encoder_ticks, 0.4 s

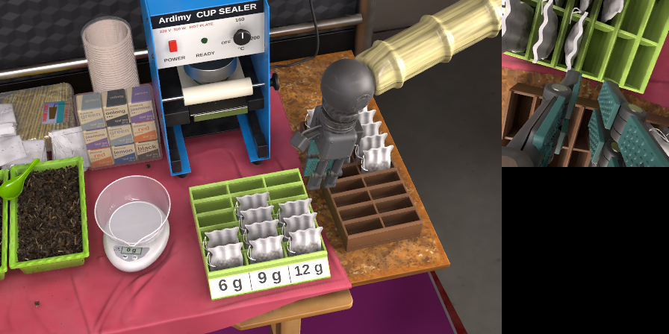R joints 130 59 53 123 99 73 15, 632 -286 133, 16 2 -99, 67 -74 9, 20. Torso joints 422. Base. Camera 235 640 1274, 34 -58 -74, -87 -48 -2
3522,2716,2656,3445,3171,2884,2223,20,422,0,0,2048

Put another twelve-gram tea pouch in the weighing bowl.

3571,2828,2617,3441,3193,2981,2109,20,422,0,0,2048
